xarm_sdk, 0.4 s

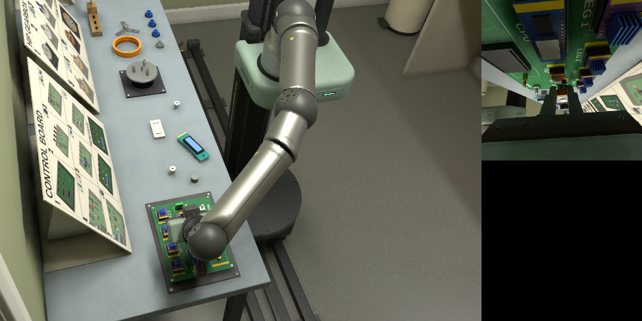R 458 -413 43, -73 0 -68, 0 -100 0, 18. Base. Camera 1128 -618 1087, -59 29 -76, 31 94 11
arm.set_servo_cartesian([457.9, -412.8, 43.1, -179.7, 47.1, 0.3])
arm.set_gripper_position(139)
base.move(0.0, 0.0, 0.0)

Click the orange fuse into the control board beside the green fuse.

arm.set_servo_cartesian([457.2, -413.3, 40.9, -180.0, 47.0, -0.2])
arm.set_gripper_position(0)
base.move(-0.1, 0.0, 0.0)
